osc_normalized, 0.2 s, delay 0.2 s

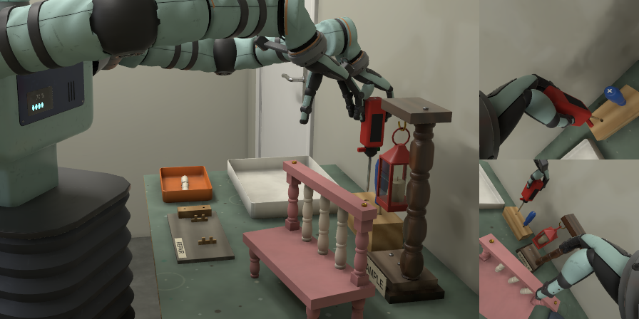R 540 136 1167, 3 -2 -100, 70 71 1, 81, tips 13 -10 103, 18 89 104, 4 89 106. L 571 481 1091, -3 5 -100, -87 -49 0, 36, tips 12 -12 105, 18 -61 105, 5 -61 105. Base. Camera 753 -907 1415, -32 90 -30, 94 34 0

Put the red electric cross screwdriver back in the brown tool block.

[0.000, 0.000, 0.000, 0.000, 0.000, 0.000, -1.00, 0.000, 0.000, 0.000, 0.000, 0.000, 0.000, 0.000, 0.000, 0.000, 0.000, 0.004, -0.003, 0.003, -0.006, 0.013, 0.47, 0.000, 0.000, 0.000, 0.000, 0.000, 0.000, 0.000, 0.000, 0.000, 0.000, 0.000, 0.000]
